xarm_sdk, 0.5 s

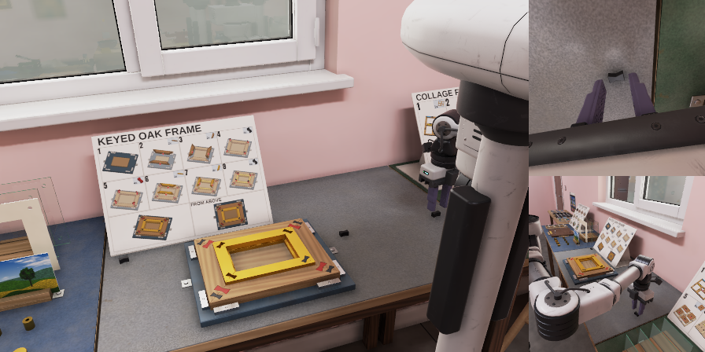R 631 -224 36, 0 0 -100, 12 -99 0, 32. Base. Camera -177 466 613, 87 -23 -44, -28 -96 -5
arm.set_servo_cartesian([630.6, -224.0, 36.3, 179.9, 0.0, 7.0])
arm.set_gripper_position(247)
base.move(0.0, 0.0, 0.0)

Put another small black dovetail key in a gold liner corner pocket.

arm.set_servo_cartesian([631.1, -223.3, 20.8, 179.8, 0.0, 6.6])
base.move(-0.2, -0.1, 0.0)
